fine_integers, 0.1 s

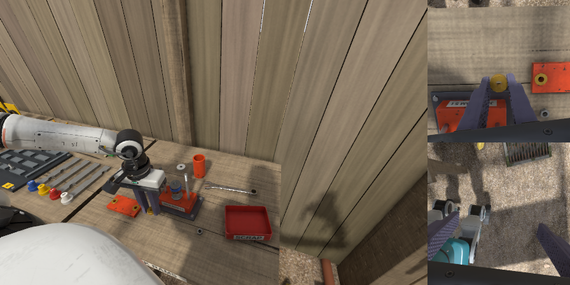R 300 -270 362, 0 0 -100, 0 -100 0, 128. L 273 433 50, 0 0 -100, -47 88 0, 27. Base. Camera 138 56 546, 64 53 -56, 64 -77 0
29961,-26979,36167,-31402,19,-12,12800,27338,43340,4966,-7589,30480,-7,2714,0,0,0

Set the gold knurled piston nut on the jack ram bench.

29975,-26983,36156,-31405,18,-13,12800,26916,43380,3666,-6386,30755,-7,0,2,0,1
